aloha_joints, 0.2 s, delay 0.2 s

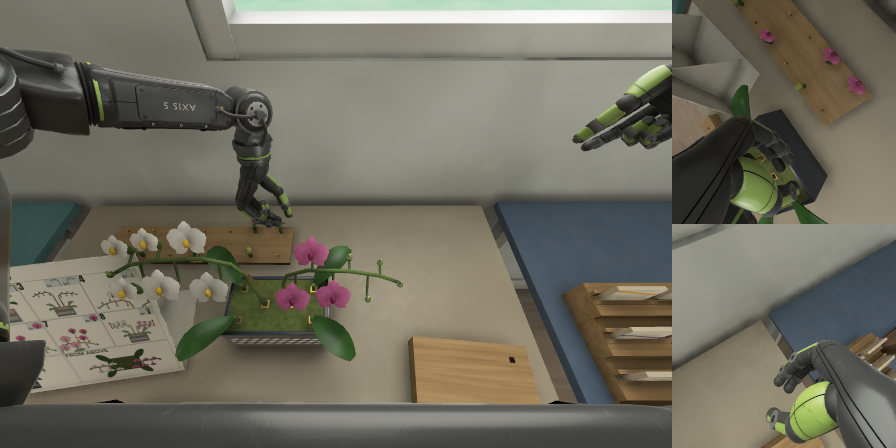R joints 120 75 -95 103 -84 99 -84, 431 -367 435, -2 55 -83, 44 -74 -50, 25, tips 15 27 124, 23 67 125, 6 67 125, -10 40 66, -21 39 60. L joints 106 26 -125 86 -58 78 -43, 450 118 217, -26 -58 -77, 19 -81 55, 17, tips 15 -31 124, 23 -63 126, 7 -62 125, -10 -40 66, -22 -39 60. Torso joints 445. Base. Head 0 54. Camera 96 -2 684, 58 0 -81, 0 -100 0
[1.853, 0.454, -2.185, 1.506, -1.011, 1.354, -0.756, 0.17, 0.015, -0.031, 0.124, 0.023, -0.063, 0.126, 0.007, -0.062, 0.125, -0.010, -0.040, 0.066, -0.022, -0.039, 0.060, 2.102, 1.308, -1.654, 1.796, -1.468, 1.733, -1.464, 0.26, 0.015, 0.027, 0.124, 0.023, 0.067, 0.125, 0.006, 0.067, 0.125, -0.010, 0.040, 0.066, -0.021, 0.039, 0.060, 0.445, 0.000, 0.000, 0.000, 0.002, 0.948]

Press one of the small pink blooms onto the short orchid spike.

[1.794, 0.548, -2.203, 1.535, -1.035, 1.177, -0.302, 0.17, 0.015, -0.031, 0.124, 0.023, -0.063, 0.126, 0.007, -0.062, 0.125, -0.010, -0.040, 0.065, -0.021, -0.039, 0.060, 2.102, 1.307, -1.654, 1.794, -1.468, 1.734, -1.466, 0.26, 0.015, 0.027, 0.124, 0.023, 0.067, 0.125, 0.006, 0.066, 0.125, -0.010, 0.041, 0.066, -0.021, 0.039, 0.059, 0.444, 0.000, 0.000, 0.000, 0.002, 0.948]
